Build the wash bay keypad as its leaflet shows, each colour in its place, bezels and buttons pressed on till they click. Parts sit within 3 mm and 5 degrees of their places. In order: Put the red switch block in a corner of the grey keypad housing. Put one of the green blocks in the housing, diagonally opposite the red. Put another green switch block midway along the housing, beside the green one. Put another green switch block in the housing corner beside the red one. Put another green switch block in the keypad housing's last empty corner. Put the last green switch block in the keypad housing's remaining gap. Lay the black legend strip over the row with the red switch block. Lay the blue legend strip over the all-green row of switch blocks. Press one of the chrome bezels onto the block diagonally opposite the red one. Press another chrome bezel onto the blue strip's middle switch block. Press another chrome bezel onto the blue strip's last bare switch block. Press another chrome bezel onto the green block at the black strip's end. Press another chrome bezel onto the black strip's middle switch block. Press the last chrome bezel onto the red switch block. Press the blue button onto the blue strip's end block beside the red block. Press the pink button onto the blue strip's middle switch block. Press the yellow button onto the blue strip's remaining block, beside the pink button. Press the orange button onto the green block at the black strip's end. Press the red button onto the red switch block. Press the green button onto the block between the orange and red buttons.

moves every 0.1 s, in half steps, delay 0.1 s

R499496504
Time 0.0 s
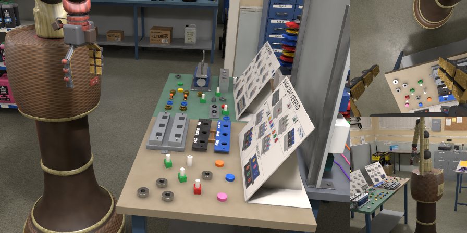C526 R431596508500600500534500594132e400450572

B502500501
B507500502
B515500505
R502498500 B523499508
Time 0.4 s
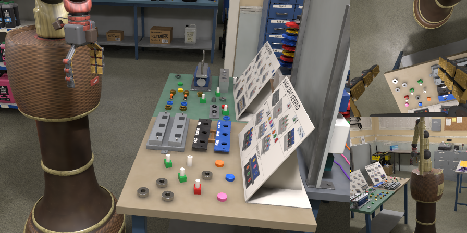C526 R433596508500600500533500594132e401450571

B530499510
B535499511
B539499513
B541499514
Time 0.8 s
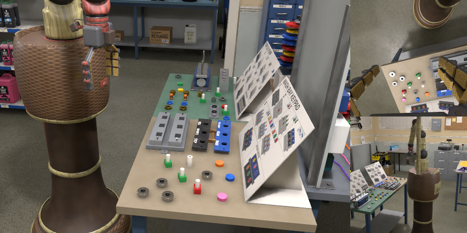C526 R448596505500600500531500595132e413450568

B542499514
B540499513
B537499512
B533500511
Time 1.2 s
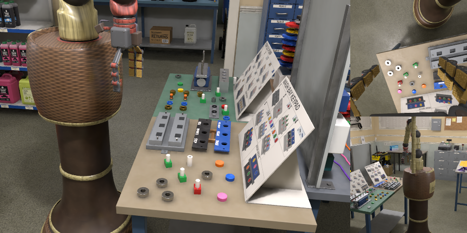C526 R468596502500600500527500596132e430450564

B528500509
B520500507
B512499504
hold
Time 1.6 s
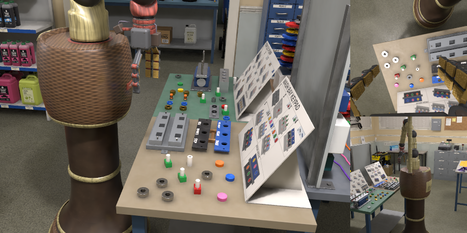C526 R480596501499600500525500597132e442449562

hold
hold
hold
hold
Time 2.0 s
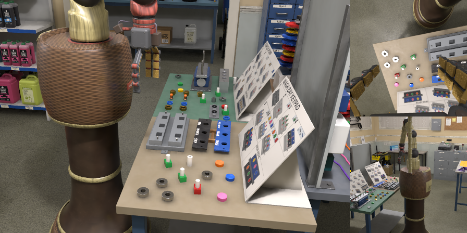C526 R480596501500600500525500597132e443449562

hold
hold
hold
hold
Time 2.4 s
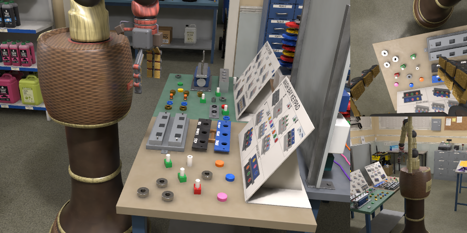C526 R481596501500600500524500597132e443450562

R497498503
R499506504e505512495
R500518502e505524495
R500532502e505538497
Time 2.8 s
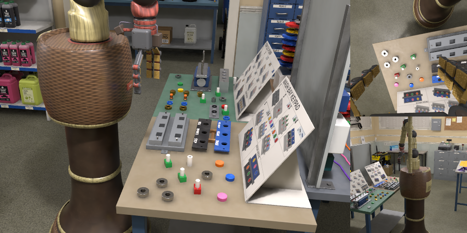C526 R480597501500600500525500597132e443450562

R500542502e503548495
R497552503e506552493
R497550503e506552493
R497544503e505550495
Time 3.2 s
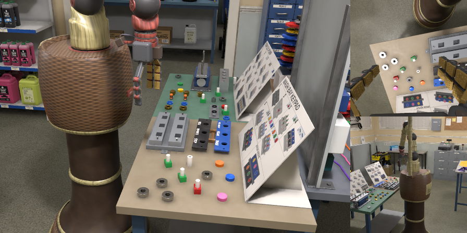C526 R480605501500600500525500597132e444458561

R499540504e503548497
R499540504e505548497
R499542504e505548495
R498540501e503546497
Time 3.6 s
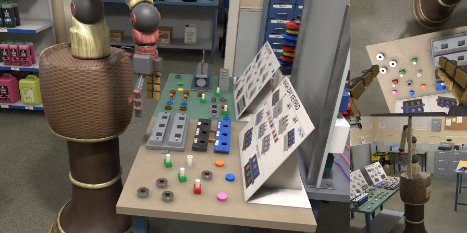C526 R480616501500600500525500597132e444468561

R498540501e503546497
R498540501e503546497
R499538504e503544497
R499536504e503544497
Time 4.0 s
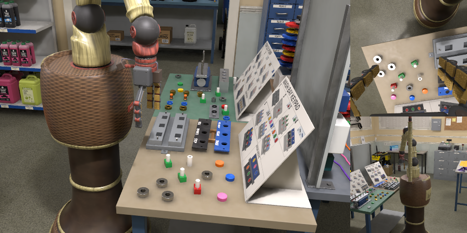C526 R480625501500600500525500597132e444476561

R499536504e502544499
R498540501e503546497
R498540501e503546497
R498538501e503546497
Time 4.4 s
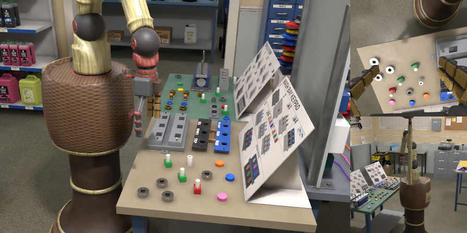C526 R480633501500600500525500597132e444485561

R500532502e502542500
R499522504e499536504
R499510504
hold
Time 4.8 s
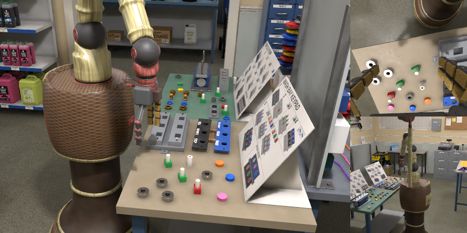C526 R480640501500600500525500597132e443493561

R500496500
hold
hold
hold
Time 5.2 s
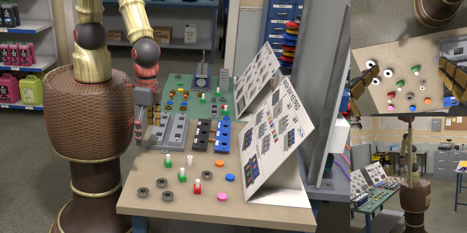C526 R480640501500600500525500597132e443493561

R517502488500504500460
R540508471500508500460
R564516450500514500460
R575520440500516500500
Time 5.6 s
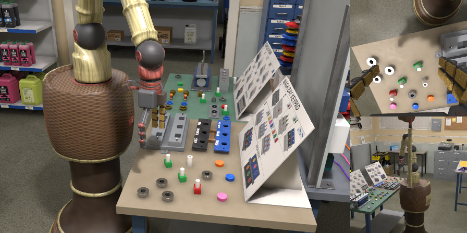C526 R486641497499600500528500596131e446495559

R580520435498516500460
R581518440499516498460
R581516440499518498460
R580518437499518498460
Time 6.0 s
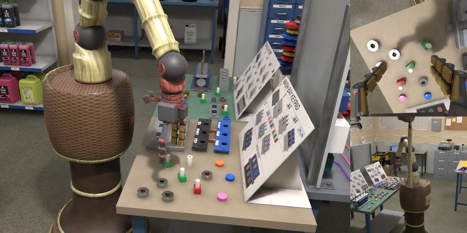C526 R502646484499600501539499592100e456505549

R577518439496516499460
R572518444496514499460
R558512457499512498460
R541508469499510498462
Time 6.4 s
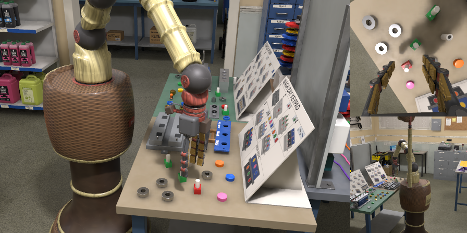C526 R518650472499600500549500587063e466518541

R520500484
hold
hold
hold
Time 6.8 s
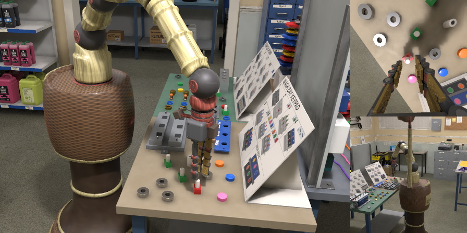C526 R522651469499600500552500585030e469523538

hold
hold
hold
R497494503
hold
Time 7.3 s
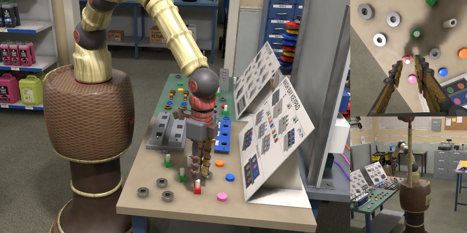C526 R522651469500600500552500585030e469522538

hold
hold
R500516502
R500534500
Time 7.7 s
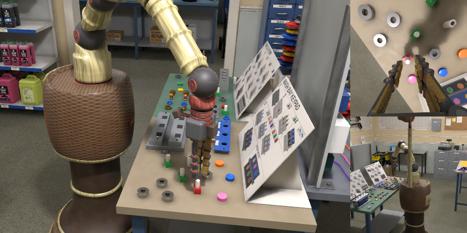C526 R521651469500600500552500585030e468522539

R498542500
R499532498500500500470
R498518501
R497506503
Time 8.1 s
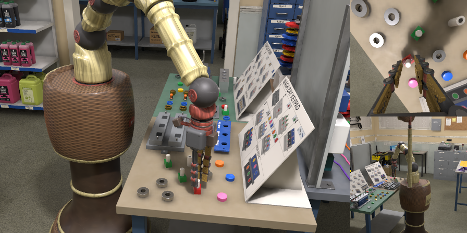C526 R522658468499600500552500585030e470527536

hold
hold
hold
hold
